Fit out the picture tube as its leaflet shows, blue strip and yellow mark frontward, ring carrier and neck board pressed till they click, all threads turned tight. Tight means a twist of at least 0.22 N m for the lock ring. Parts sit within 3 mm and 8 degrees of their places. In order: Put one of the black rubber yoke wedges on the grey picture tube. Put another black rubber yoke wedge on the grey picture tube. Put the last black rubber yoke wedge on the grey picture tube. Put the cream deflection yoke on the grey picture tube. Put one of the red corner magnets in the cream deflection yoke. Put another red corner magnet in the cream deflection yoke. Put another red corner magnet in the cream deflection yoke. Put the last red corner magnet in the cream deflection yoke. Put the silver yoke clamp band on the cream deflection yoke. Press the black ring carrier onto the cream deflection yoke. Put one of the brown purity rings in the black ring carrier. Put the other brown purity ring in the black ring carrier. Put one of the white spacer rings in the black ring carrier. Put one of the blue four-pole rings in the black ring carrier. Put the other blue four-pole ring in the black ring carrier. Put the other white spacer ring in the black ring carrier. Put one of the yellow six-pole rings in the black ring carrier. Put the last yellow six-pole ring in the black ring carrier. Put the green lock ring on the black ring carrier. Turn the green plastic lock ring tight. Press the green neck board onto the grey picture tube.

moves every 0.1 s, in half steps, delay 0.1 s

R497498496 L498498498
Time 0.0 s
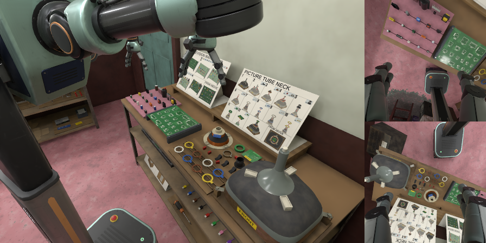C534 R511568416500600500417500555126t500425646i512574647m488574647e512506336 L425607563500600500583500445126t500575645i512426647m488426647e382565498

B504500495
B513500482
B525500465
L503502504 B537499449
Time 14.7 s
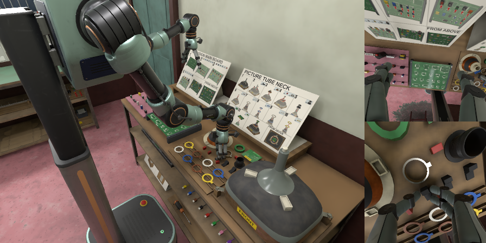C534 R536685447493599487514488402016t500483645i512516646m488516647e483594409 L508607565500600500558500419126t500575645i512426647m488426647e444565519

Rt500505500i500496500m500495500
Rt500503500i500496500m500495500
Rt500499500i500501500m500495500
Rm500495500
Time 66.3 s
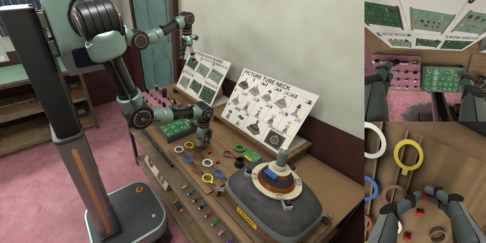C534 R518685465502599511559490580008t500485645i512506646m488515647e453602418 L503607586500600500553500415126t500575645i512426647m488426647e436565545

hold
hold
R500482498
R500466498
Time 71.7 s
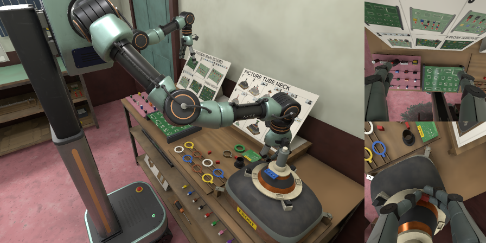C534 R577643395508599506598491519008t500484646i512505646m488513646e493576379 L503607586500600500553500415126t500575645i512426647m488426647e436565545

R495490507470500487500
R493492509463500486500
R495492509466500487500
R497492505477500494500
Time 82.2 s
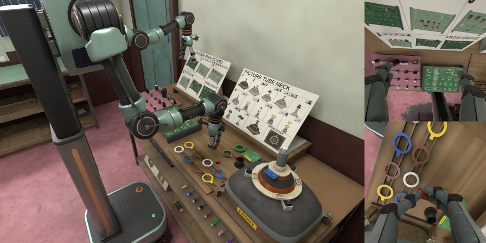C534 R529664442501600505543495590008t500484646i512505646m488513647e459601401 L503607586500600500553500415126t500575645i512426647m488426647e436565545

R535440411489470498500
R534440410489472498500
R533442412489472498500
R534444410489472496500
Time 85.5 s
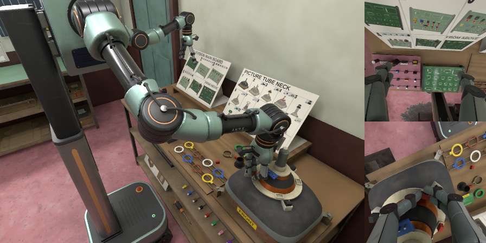C534 R554644380494599508480491598008t500485645i512505646m488514647e482569356 L503607586500600500553500415126t500575645i512426647m488426647e436565545

hold
R494492503486500490500
R491486507475500480500
R489488508471500472500
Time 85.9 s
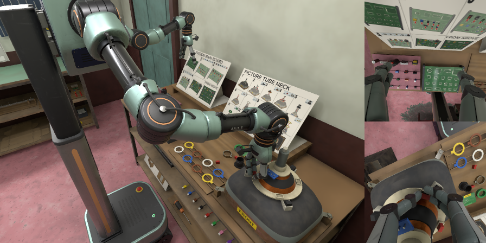C534 R554643380499600502480498598008t500485646i512505646m488514647e481569356 L503607586500600500553500415126t500575645i512426647m488426647e436565545

R491490506476500474500
R492492501485500484500
R496490501
hold
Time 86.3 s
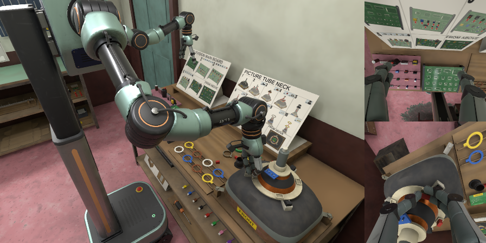C534 R553641381514598488481515597008t500485646i512505646m488514647e476568352 L502607586500600500553500415126t500575645i512426647m488426647e436565545

R498496500500500500500
hold
hold
hold
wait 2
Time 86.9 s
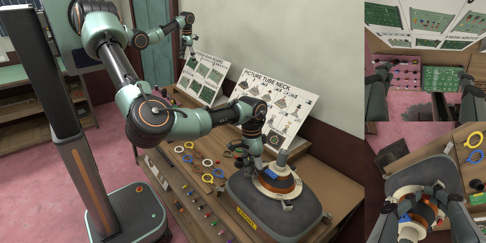C534 R553641381514598488481515597008t500485646i512505646m488514647e476568351 L503607586500600500553500415126t500575645i512426647m488426647e436565545

R496496501
hold
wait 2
R501498496505506519500
R507500493511510541500
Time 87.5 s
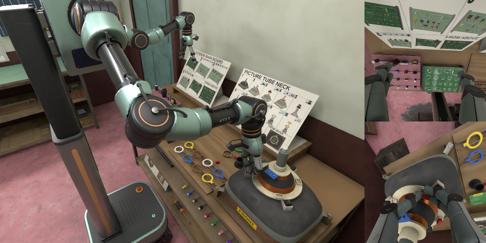C534 R553641380512599488481514597008t500485646i512505646m488514647e476568351 L503607586500600500553500415126t500575645i512426647m488426647e436565545

R508502499516510550500
R503504504512506537500
R497502505
R492500501
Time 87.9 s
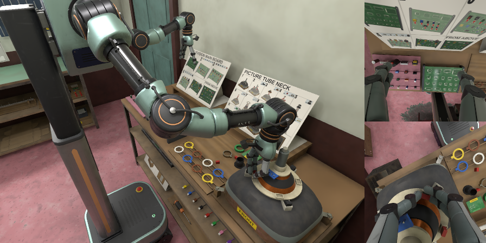C534 R554642380483598497485500599008t500485646i512505646m488514647e486573365 L503607586500600500553500415126t500575645i512426647m488426647e436565545

R492498501
R494500501
R498502502
R498502500506498499500
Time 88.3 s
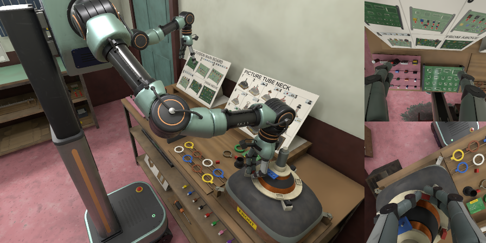C534 R553643380483599496485501599008t500485646i512505646m488514647e486574366 L502607586500600500553500415126t500575645i512426647m488426647e436565545

R498502498514496498500
R497502492519498495500
R494500491521498495500
R495498495514498496500
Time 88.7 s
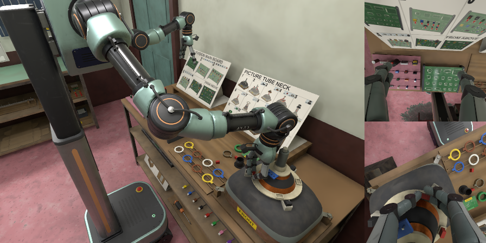C534 R554644380485599506483491598008t500484646i512505646m488514647e485572363 L503607586500600500553500415126t500575645i512426647m488426647e436565545

hold
R498498500
hold
R498498500502500500500
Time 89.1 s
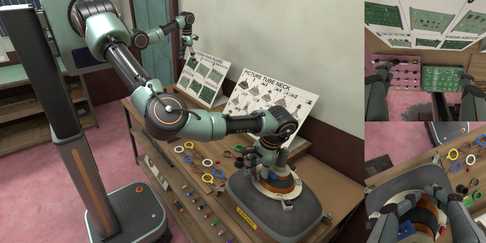C534 R554644380486599510482487598008t500485646i512505646m488514647e484570360 L503607586500600500553500415126t500575645i512426647m488426647e436565545

hold
Rt500501500m500496499
R496498501t500501500m500499500
Rt500499500i500501500m500501500
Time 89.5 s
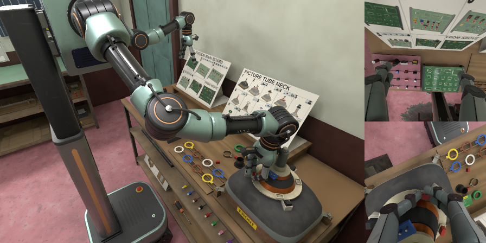C534 R554644379486598511482486597008t500484646i512505646m488514647e484570360 L503607586500600500553500415126t500575645i512426647m488426647e436565545

Rt500497500i500503500m500503500
Rt500496500i500505500m500504500
Rt500493500i500510501m500506500
Rt500493500i500511501m500504500
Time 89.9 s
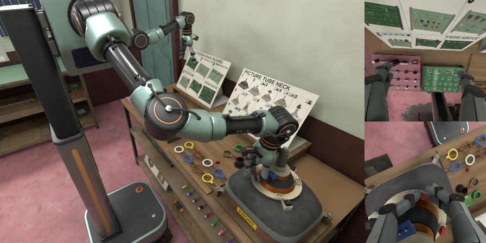C534 R554644380486598511482486597014t500482645i512508646m488517647e484570360 L503607586500600500553500415126t500575645i512426647m488426647e436565545

Rt500493500i500509501m500502499
hold
Rt500496500i500503500
Rt500497501
hold
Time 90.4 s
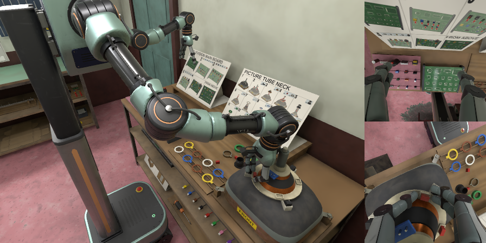C534 R554644380486598511482486597027t500476645i512519647m488520646e484570360 L503607586500600500553500415126t500575645i512426647m488426647e436565545

hold
R496488501t500498501
R496480501
R498472498t500502500
R498470500t500504500
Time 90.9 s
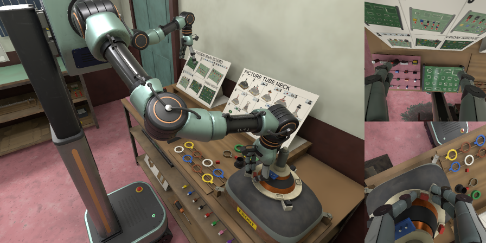C534 R554642380486598511482486597028t500474646i512520647m488520646e484569359 L503607586500600500553500415126t500575645i512426647m488426647e436565545

R496480501t500504500
R496490501t500503500
hold
hold
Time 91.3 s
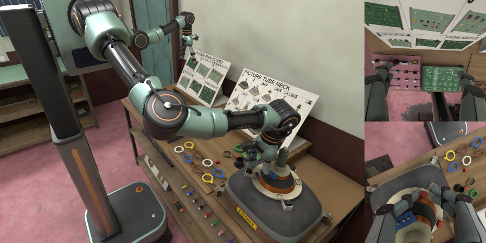C534 R554638380486598511482486597024t500479646i512520647m488520646e484567357 L503607586500600500553500415126t500575645i512426647m488426647e436565545

R487498518500502500500t500504500i500496500m500496500
R476498540500508498500t500503499i500498500m500498500
R465504562499514496500t500505498i500497499m500497499
R460512579501520494500t500501500i500499500m500499500
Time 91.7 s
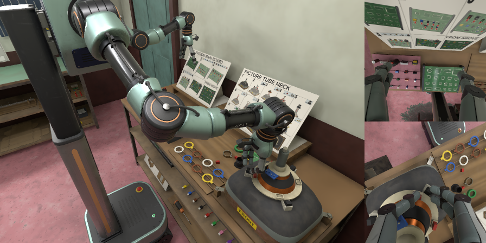C534 R551639385488599511486487598019t500482645i512517647m488518646e483568357 L503607586500600500553500415126t500575645i512426647m488426647e436565545

R461528587501524494500t500503499i500497499m500498499
R467538584501526494500t500503500m500498500
R469550584501526496500t500500501i500500501m500500501
R472554581499524494500t500502500i500498500m500498500
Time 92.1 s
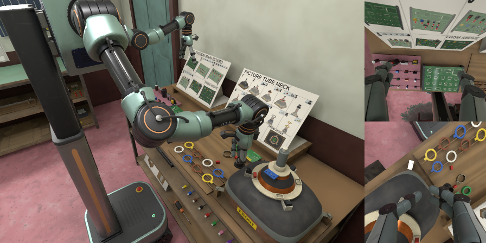C534 R544646402494599513502487599013t500485644i512515646m488516646e477575359 L503607586500600500553500415126t500575645i512426647m488426647e436565545

R476558581499524494500t500498501i500501501m500500501
R476558577499524494500
R476560577499524494500
R475560575499524494500
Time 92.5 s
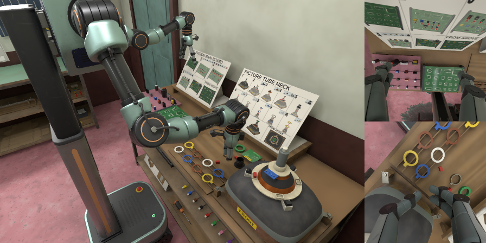C534 R539660421501599513521487597015t500484646i512516647m488516647e468592377 L503607586500600500553500415126t500575645i512426647m488426647e436565545

R475562575499526494500
R476560567497524494500
R482550551497516494500
R487538534499510496500
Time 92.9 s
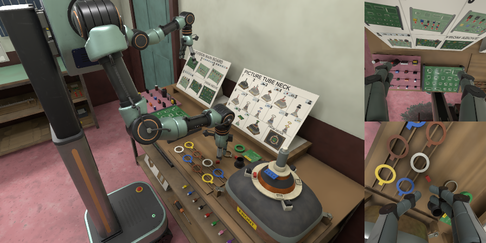C534 R535672434505599511535488593016t500483646i512516647m488516647e463598389 L503607586500600500553500415126t500575645i512426647m488426647e436565545

R492518515
hold
hold
hold
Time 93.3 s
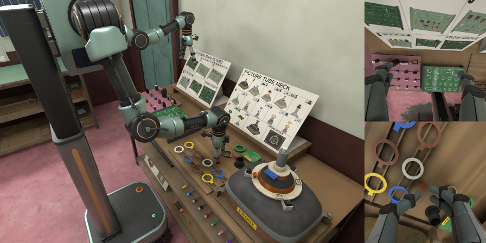C534 R534675437507599511538487592016t500483646i512516647m488516647e461599395 L503607586500600500553500415126t500575645i512426647m488426647e436565545

hold
hold
R500500500
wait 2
R500498498
hold
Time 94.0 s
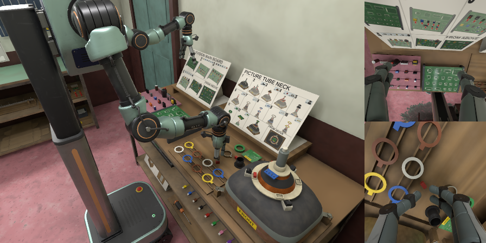C534 R534676437507599511538487592016t500483646i512516647m488516647e461599395 L503607586500600500553500415126t500575645i512426647m488426647e436565545

hold
R498518500500502500500
R498540500500504500500
R498542500
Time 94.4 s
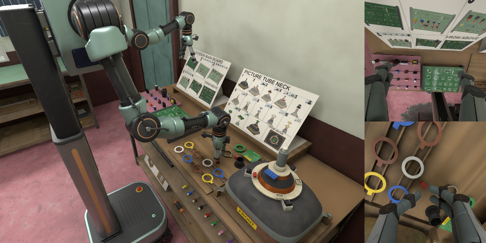C534 R534679437507599511538487591016t500483646i512516647m488516647e461599397 L503607586500600500553500415126t500575645i512426647m488426647e436565545

R500532500
R498516500
hold
R498498500
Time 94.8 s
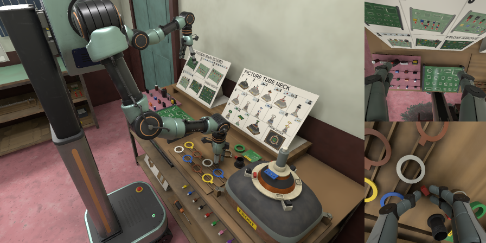C534 R534685437507599511539487591016t500483646i512516647m488516647e462599398 L503607586500600500553500415126t500575645i512426647m488426647e436565545

Rt500505500i500495500m500495500
Rm500494500
Rt500506500i500494500m500494500
Rt500506500i500494500m500494500
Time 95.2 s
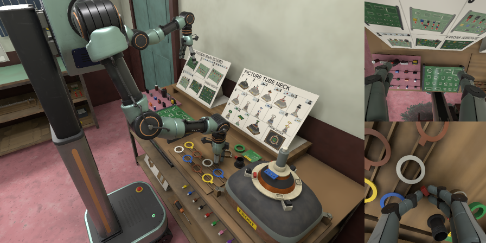C534 R534685437507599511539487591008t500487646i512512647m488512647e462599398 L503607586500600500553500415126t500575645i512426647m488426647e436565545

Rt500503500i500494500m500494500
Rt500502499i500498499m500498499
R498498498t500505497i500496497m500497498
hold
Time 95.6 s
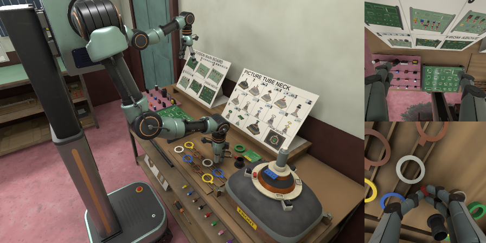C534 R534685437507599511539487591003t500489646i512510648m488507647e462599398 L503607586500600500553500415126t500575645i512426647m488426647e436565545

Rt500506498i500494498m500498499
hold
Rt500504499
hold
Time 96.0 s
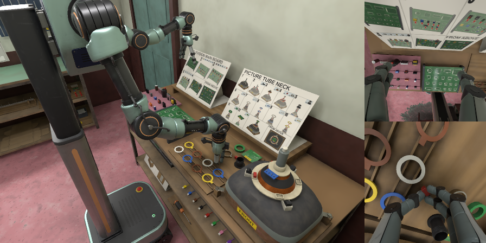C534 R534685437507599511539487591000t500491646i512511647m488505646e462599398 L503607586500600500553500415126t500575645i512426647m488426647e436565545

hold
R498482500
R500466500
R502464502
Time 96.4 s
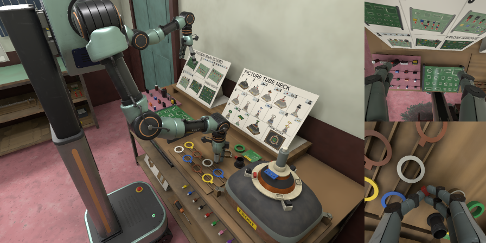C534 R534682437507599511539487591000t500491646i512511647m488505645e462600398 L503607586500600500553500415126t500575645i512426647m488426647e436565545

R507474503
R513498504500498500500
R515518506
R509530505
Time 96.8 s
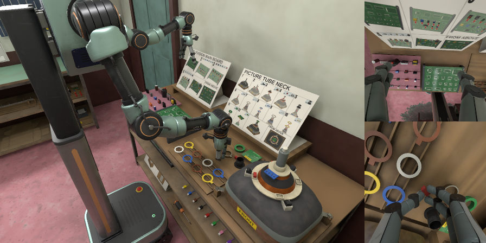C534 R536680438507599511538487591000t500491646i512511647m488505645e463599397 L502607586500600500553500415126t500575645i512426647m488426647e436565545

R502526502
R498516498
hold
hold
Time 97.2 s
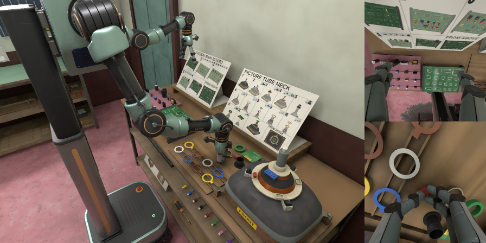C534 R538685438507599511538487591000t500491646i512511647m488505645e465599400 L503607586500600500553500415126t500575645i512426647m488426647e436565545

R498498500
Rt500503499i500495498
Rt500501500i500498500
Rt500499500i500501500m500501500
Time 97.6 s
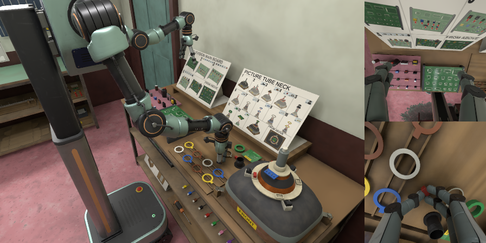C534 R537685438507599511538487591001t500490646i512511647m488505645e465599400 L503607586500600500553500415126t500575645i512426647m488426647e436565545

Rt500498500i500502500m500503500
Rt500497499i500504499m500504500
Rt500496499i500505499m500505500
Rt500494500m500507501
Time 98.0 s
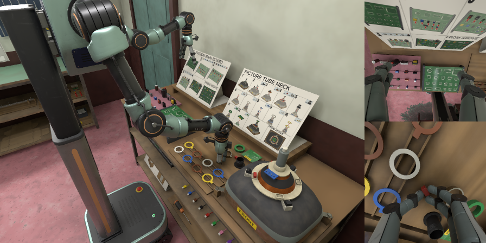C534 R537685438507599511538487591006t500488646i512514647m488508645e465599400 L503607586500600500553500415126t500575645i512426647m488426647e436565545

Rt500496500i500502500m500507501
hold
hold
hold
hold
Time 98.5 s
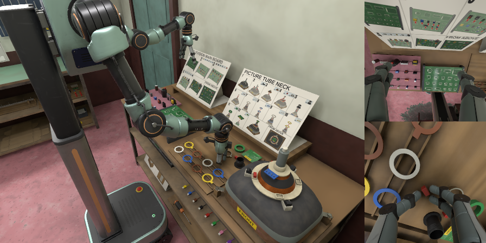C534 R537685438507599511538487591016t500483645i512517647m488515646e465599400 L503607586500600500553500415126t500575645i512426647m488426647e436565545

R498484500i500499500
R498472500t500496500i500503500m500504500
R498468498500512502500
R498470500501528504500
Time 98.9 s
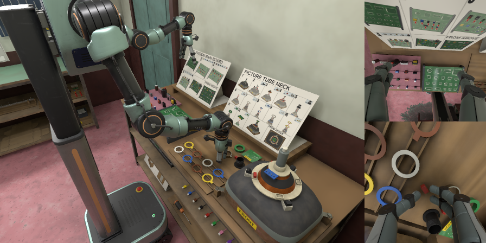C534 R537681438507599511539487591019t500481645i512517647m488517646e465599399 L503607586500600500553500415126t500575645i512426647m488426647e436565545

R494474503501548506500m500502500
R491480506503562508500
R487484508504570510500
R487488508503566508500
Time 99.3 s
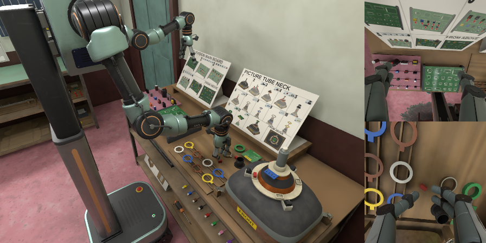C534 R536677439506599510570489570023t500479645i512519647m488520646e464599398 L503607586500600500553500415126t500575645i512426647m488426647e436565545

R491492506503542504500
hold
hold
R500498500500500500500
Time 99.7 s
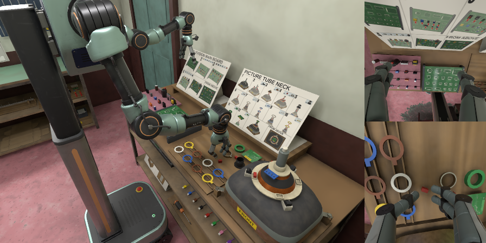C534 R535676440506599510586490550023t500479645i512519647m488520646e462600399 L503607586500600500553500415126t500575645i512426647m488426647e436565545

R500502500
R500520502500506500500
R498538502500510500500
R498540500500508500500
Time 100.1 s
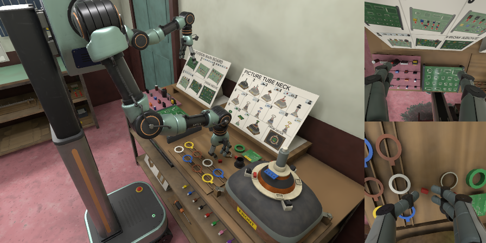C534 R535679440506599509587490548023t500479645i512519647m488520646e463599400 L503607586500600500553500415126t500575645i512426647m488426647e436565545

R498532500
R500516500
R498504500
hold
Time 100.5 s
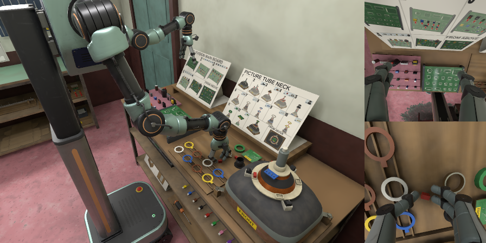C534 R535685440506599509588490546023t500479645i512519647m488520646e464599402 L503607586500600500553500415126t500575645i512426647m488426647e436565545

Rt500504500i500495500m500496500
Rt500505500i500494500m500495500
Rt500505500i500494500
Rt500505500i500494500m500495500
Rt500505500i500494500m500495500
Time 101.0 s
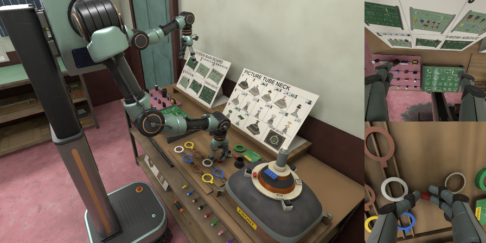C534 R535685440506599509588490546015t500484645i512515647m488516647e464599402 L503607586500600500553500415126t500575645i512426647m488426647e436565545

Rt500499500i500494500m500500499
Rt500499500i500494500
Rt500503499i500498499m500497499
Rt500507498i500498498m500495499
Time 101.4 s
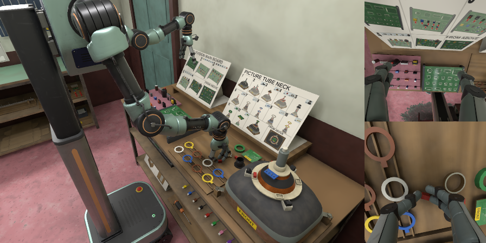C534 R535685440506599509588490546011t500484646i512508647m488516646e464599402 L503607586500600500553500415126t500575645i512426647m488426647e436565545

hold
Rm500494499
hold
hold
